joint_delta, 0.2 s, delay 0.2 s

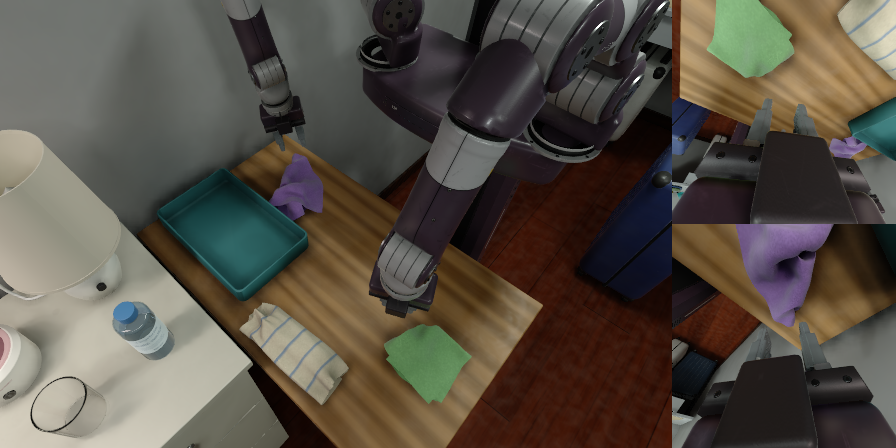R joints 38 42 20 128 -106 6 16, 221 -343 102, -18 0 -98, 78 -61 -14, 42. L joints -5 36 30 91 11 35 20, 408 132 142, -20 -9 -98, 42 -91 0, 34. Torso joints 810. Base. Camera 706 275 790, -43 -42 -80, -68 73 -2

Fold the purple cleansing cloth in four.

R550388714378314490473503 B500500500
